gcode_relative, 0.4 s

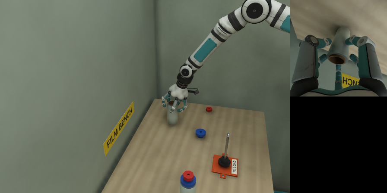R 622 -391 915, 28 -19 -94, 78 62 11, 71, tips 0 -44 146, 40 -14 147, 25 35 146, -26 35 147, -42 -14 146. Base. Camera 831 764 1675, -4 -86 -51, -99 9 -6

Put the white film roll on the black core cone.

G91 G1 X-0.4 Y-0.1 Z-8.0 A-0.2 B0.1 C0.0 S69.3
M100 (thumb) 0.0 -2.2 0.6
M100 (index) 3.9 -1.1 0.7
M100 (middle) 2.2 3.1 1.4
M100 (ring) -1.2 1.8 1.0
M100 (little) -2.7 -1.0 0.5
